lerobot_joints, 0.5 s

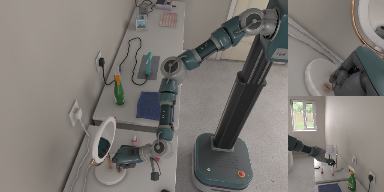R joints 35 55 -55 61 5 -75 111, 508 -622 48, 3 -41 -91, 9 -91 41, 0, tips 21 44 80, 17 47 124, 6 44 75, -10 40 66, -22 39 60. Torso joints 815. Camera 939 -454 932, -69 -10 -71, -15 99 0
{"j1.pos": 34.7, "j2.pos": 54.6, "j3.pos": -55.4, "j4.pos": 60.9, "j5.pos": 4.8, "j6.pos": -74.9, "j7.pos": 110.9, "grip.pos": 0, "thumb_x.pos": 21.1, "thumb_y.pos": 44.5, "thumb_z.pos": 80.2, "index_x.pos": 17.3, "index_y.pos": 46.9, "index_z.pos": 124.2, "middle_x.pos": 5.8, "middle_y.pos": 43.7, "middle_z.pos": 74.8, "ring_x.pos": -9.9, "ring_y.pos": 40.1, "ring_z.pos": 66.3, "little_x.pos": -22.1, "little_y.pos": 38.9, "little_z.pos": 60.1, "t1.pos": 815.3}

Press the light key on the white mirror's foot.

{"j1.pos": 34.5, "j2.pos": 54.0, "j3.pos": -56.5, "j4.pos": 59.4, "j5.pos": 4.8, "j6.pos": -73.8, "j7.pos": 112.3, "grip.pos": 0, "thumb_x.pos": 21.8, "thumb_y.pos": 44.9, "thumb_z.pos": 80.7, "index_x.pos": 17.0, "index_y.pos": 47.6, "index_z.pos": 124.8, "middle_x.pos": 5.8, "middle_y.pos": 43.7, "middle_z.pos": 74.7, "ring_x.pos": -10.0, "ring_y.pos": 40.1, "ring_z.pos": 65.9, "little_x.pos": -22.4, "little_y.pos": 38.9, "little_z.pos": 60.3, "t1.pos": 815.2}
